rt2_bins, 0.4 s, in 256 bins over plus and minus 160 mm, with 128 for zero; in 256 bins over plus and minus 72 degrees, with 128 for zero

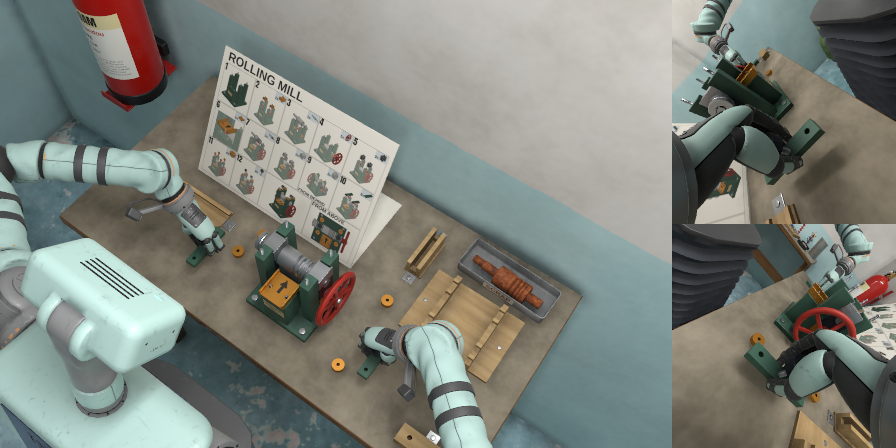R 427 -219 60, 0 1 -100, 1 100 1, 17, tips 13 25 104, 18 54 105, 3 55 105. L 412 191 59, 0 0 -100, -4 100 0, 17, tips 13 -23 104, 18 -52 105, 4 -52 106. Base. Camera 16 -444 1335, 40 31 -86, 60 -80 -1

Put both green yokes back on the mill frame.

0 138 166 187 128 128 128 248 128 128 128 128 128 128 128 128 128 141 95 186 128 128 127 248 128 128 128 128 128 128 128 128 128 128 128 128
